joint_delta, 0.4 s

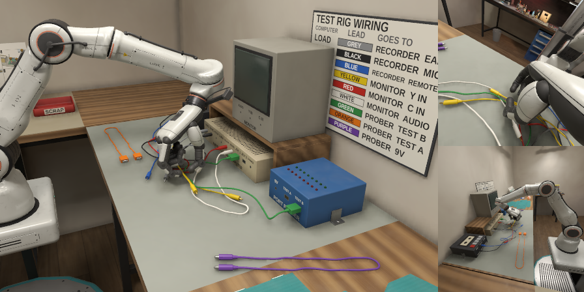R joints 11 29 82 -68 125 125, 531 -223 27, 4 -27 -96, -99 -12 -1, 6, tips 24 47 155, 25 87 157, 9 62 105, -14 57 94, -30 56 85. Torso joints 355. Base. Camera 223 -1093 519, 39 83 -40, 90 -43 0

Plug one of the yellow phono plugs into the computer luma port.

R515482520539444541499t500500501i500500500m500500500r500500500l500500500 B500500500
